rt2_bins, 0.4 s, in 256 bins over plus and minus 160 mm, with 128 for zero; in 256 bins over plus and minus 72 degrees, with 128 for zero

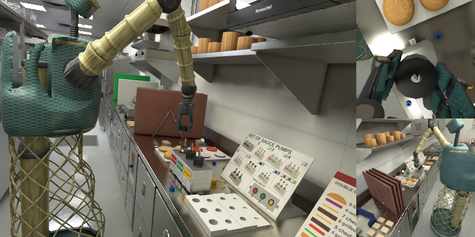R 618 -307 243, 0 1 -100, 69 -72 -1, 52. Base. Camera -57 -1420 544, 48 86 -19, 88 -47 11

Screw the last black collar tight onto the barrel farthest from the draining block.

0 126 118 135 127 127 196 165 128 128 128
